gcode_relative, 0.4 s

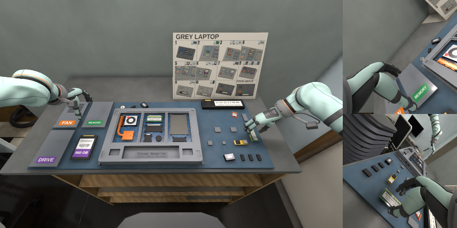R 456 -333 39, 0 1 -100, -1 100 1, 38, tips 13 14 105, 20 65 106, 6 64 105. L 512 332 114, 0 0 -100, -100 2 0, 76, tips 13 5 105, 20 -84 105, 5 -84 105. Base. Head 0 43. Camera 139 0 526, 64 0 -77, 0 -100 0

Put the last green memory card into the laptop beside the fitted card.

T1 G91 G1 X-0.9 Y0.4 Z-3.3 A0.0 B0.0 C0.0 S37.9
